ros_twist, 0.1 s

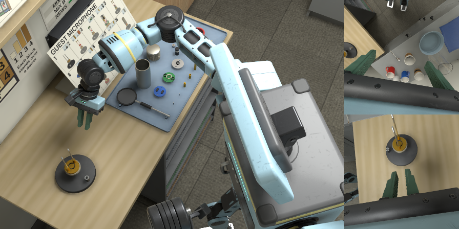R 515 -375 189, 31 40 -86, 79 -61 1, 17. L 337 144 454, 0 0 -100, 0 100 0, 110. Base. Camera 388 359 1464, -12 -48 -87, -97 24 1

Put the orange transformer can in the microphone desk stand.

right_twist: {linear: {x: -0.192, y: -0.198, z: 0.005}, angular: {x: 0.03, y: -0.04, z: -0.61}}
right_gripper: {position: 0.017}
left_twist: {linear: {x: 0.000, y: 0.000, z: 0.000}, angular: {x: 0.00, y: 0.00, z: 0.00}}
left_gripper: {position: 0.110}
cmd_vel: {linear: {x: 0.000, y: 0.000}, angular: {z: 0.00}}
